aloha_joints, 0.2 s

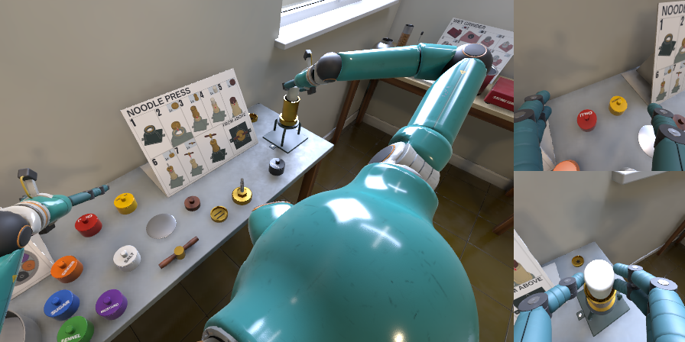R joints 38 113 -29 124 57 -59 170, 479 -492 242, 68 -35 -64, -46 -89 1, 36, tips 0 -27 145, 12 26 147, -12 25 146. L joints 39 64 -11 118 -118 63 -73, 553 246 198, 71 -38 -60, -47 -88 0, 126, tips 0 75 145, 12 -74 147, -12 -74 147. Torso joints 474. Base. Camera -2 208 691, 46 -51 -73, -71 -71 5
[0.675, 1.109, -0.200, 2.055, -2.061, 1.105, -1.274, 1.00, 0.000, 0.075, 0.145, 0.012, -0.074, 0.147, -0.012, -0.074, 0.147, 0.667, 1.970, -0.513, 2.167, 0.995, -1.024, 2.965, 0.28, 0.000, -0.027, 0.145, 0.012, 0.026, 0.147, -0.012, 0.025, 0.146, 0.474, 0.000, 0.000, 0.000]

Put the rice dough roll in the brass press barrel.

[0.675, 1.109, -0.200, 2.055, -2.061, 1.105, -1.275, 1.00, 0.000, 0.075, 0.145, 0.012, -0.074, 0.147, -0.012, -0.074, 0.147, 0.656, 1.957, -0.522, 2.170, 0.967, -1.023, 2.981, 0.17, 0.000, -0.024, 0.144, 0.012, 0.023, 0.146, -0.012, 0.023, 0.145, 0.474, 0.000, 0.000, 0.000]
